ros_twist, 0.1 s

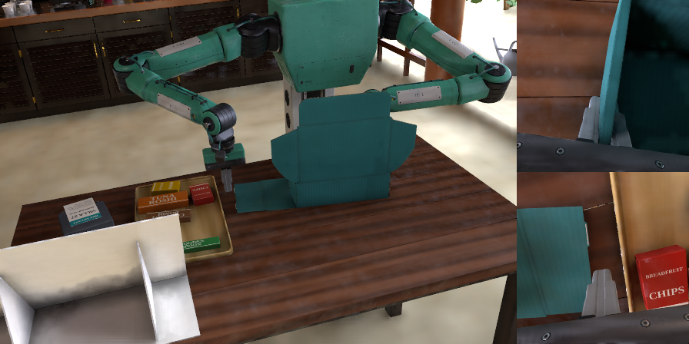R 455 -421 43, 1 1 -100, -1 -100 -1, 0. L 496 16 27, 48 -6 -88, -12 -99 0, 9. Base. Camera 1675 -544 749, -86 15 -48, 21 98 -7

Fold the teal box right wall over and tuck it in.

right_twist: {linear: {x: 0.005, y: -0.009, z: -0.064}, angular: {x: 0.00, y: 0.00, z: 0.00}}
right_gripper: {position: 0.000}
left_twist: {linear: {x: 0.000, y: 0.000, z: 0.000}, angular: {x: 0.00, y: 0.00, z: 0.00}}
left_gripper: {position: 0.000}
cmd_vel: {linear: {x: 0.000, y: 0.000}, angular: {z: 0.00}}
